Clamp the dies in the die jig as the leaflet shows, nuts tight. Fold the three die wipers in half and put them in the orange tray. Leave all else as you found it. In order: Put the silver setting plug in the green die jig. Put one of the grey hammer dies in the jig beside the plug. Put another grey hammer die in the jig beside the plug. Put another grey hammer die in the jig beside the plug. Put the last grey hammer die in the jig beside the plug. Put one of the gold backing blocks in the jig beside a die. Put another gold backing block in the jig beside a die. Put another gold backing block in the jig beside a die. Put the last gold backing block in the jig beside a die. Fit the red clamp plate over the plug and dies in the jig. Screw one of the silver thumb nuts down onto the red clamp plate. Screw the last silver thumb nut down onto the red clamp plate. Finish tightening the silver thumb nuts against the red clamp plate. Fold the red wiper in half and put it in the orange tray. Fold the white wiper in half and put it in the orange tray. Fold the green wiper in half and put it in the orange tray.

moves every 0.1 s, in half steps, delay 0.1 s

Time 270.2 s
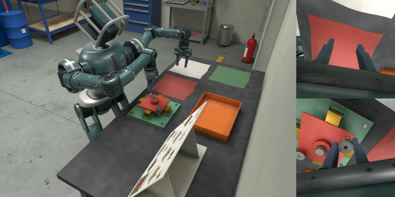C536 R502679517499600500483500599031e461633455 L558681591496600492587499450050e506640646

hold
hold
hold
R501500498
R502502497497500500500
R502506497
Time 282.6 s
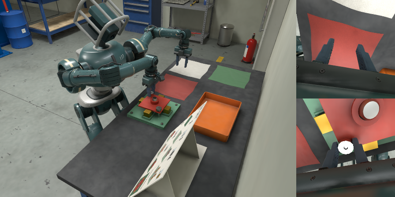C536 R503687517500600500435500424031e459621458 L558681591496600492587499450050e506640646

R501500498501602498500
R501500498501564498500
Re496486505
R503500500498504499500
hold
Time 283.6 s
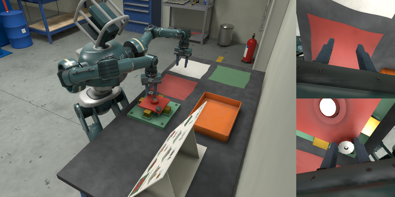C536 R503687517500600500401500484041e458615461 L558681591496600492587499450050e506640646

hold
hold
R500500500500492500500
R500500500499456502500
R500500500499416502500
R502500501499396502500
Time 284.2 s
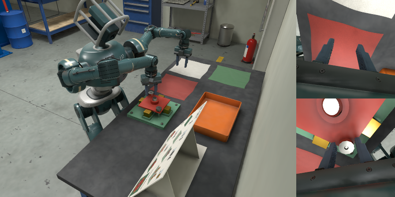C536 R503687517500600499407500463041e458617460 L558681591496600492587499450050e506640646

R502500501500392500500
R500500503500392500500
R499500502499392502500
R500500503499392502500
R500500503500392500500
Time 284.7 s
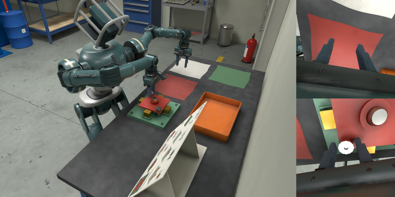C536 R503687517500600500469500405041e459622458 L558681591496600492587499450050e506640646

R498500503500392500500
R497502500499392502500
R499502502499392502500
R499500502500392500500
R497500500500392500500
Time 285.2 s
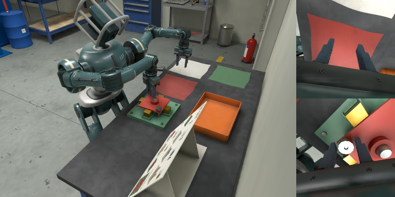C536 R503687518500600500569500428041e461629457 L558681591496600492587499450050e506640646

R498500499499392502500
R500500500499392502500
R499500502499392502500
R497500500500392500500
R498500499500392500500
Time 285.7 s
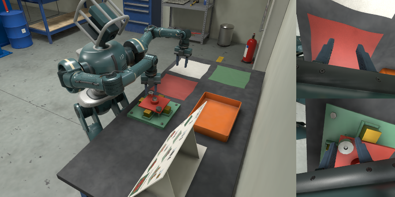C536 R503687518500600499600500508041e461632456 L558681591496600492587499450050e506640646

R500500497499392502500
R498500499499392502500
R498500499499392502500
R500500497499392502500
R501500498499392502500
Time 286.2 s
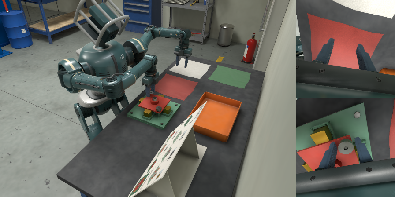C536 R503687517500600499549500587041e461635455 L558681591496600492587499450050e506640646

R501500498500400500500
R500500500500436500500
hold
R500500500500496500500
hold
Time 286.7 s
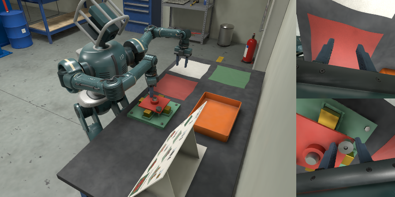C536 R503687517500600500483500599041e461637455 L558681591496600492587499450050e506640646

hold
R500500500500500500460
hold
hold
hold
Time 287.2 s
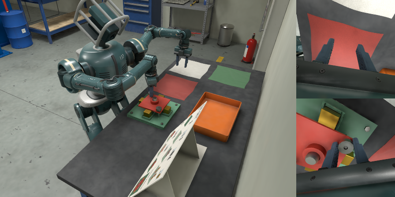C536 R503687517500600500482500598032e461637455 L558681591496600492587499450050e506640646

hold
hold
R500500500500544500500
R499500502500588500500
R499500502500608500500
R499500502501608498500
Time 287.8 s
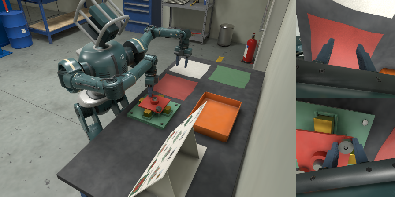C536 R503687517500600499523501597031e461636455 L558681591496600492587499450050e506640646

R500500503501608498500
R502500501501608498500
R502500501501608498500
R502500501501608498500
R502500501501608498500
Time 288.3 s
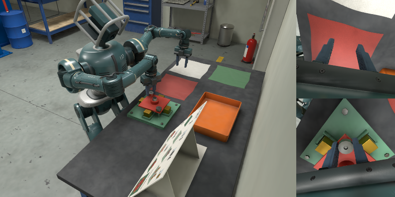C536 R503687518499600499593501536031e461633456 L558681591496600492587499450050e506640646

R502500501500608497500
R502500501500608497500
R502500501501608496500
R502500501501608496500
R502500501500608497500
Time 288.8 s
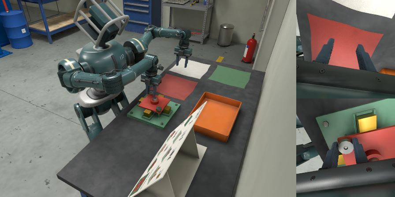C536 R503687518499600500582500442031e461630457 L558681591496600492587499450050e506640646

R501500498500608497500
R501500498500608497500
R501500498500608497500
R501500498500608497500
R501500498500610497500
